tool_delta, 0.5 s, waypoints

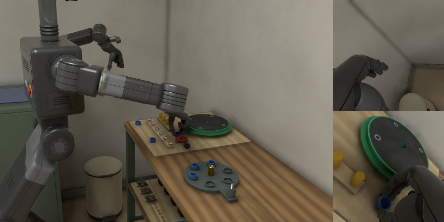R 67 639 1450, 0 100 0, 86 0 51, 22, tips 15 29 124, 24 67 125, 6 66 125, -10 40 65, -21 39 59. L -263 444 1844, 0 100 0, -49 0 -87, 96, tips 15 12 123, 21 -106 124, 4 -106 125, -13 -107 122, -28 -104 102. Base. Camera 668, 1 35 94, 100 -3 0

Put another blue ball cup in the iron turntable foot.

R500500487500500500485t501512496i499493498m500494498r500500494l500500495 L500500500500500500500 B500500500
